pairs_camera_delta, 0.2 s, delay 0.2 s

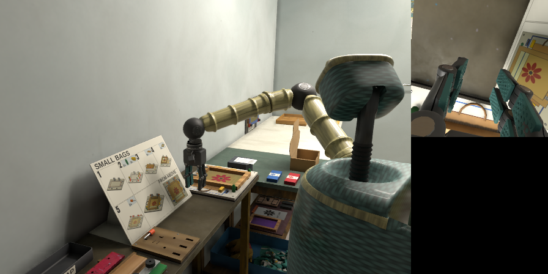R -41 190 1314, 2 97 26, -90 -9 42, 45. Camera 595, -1 -97 -25

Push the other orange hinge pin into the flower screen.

position x=-43 y=+24 z=-85 rotation rx=-0.4 ry=-0.1 rz=+0.0
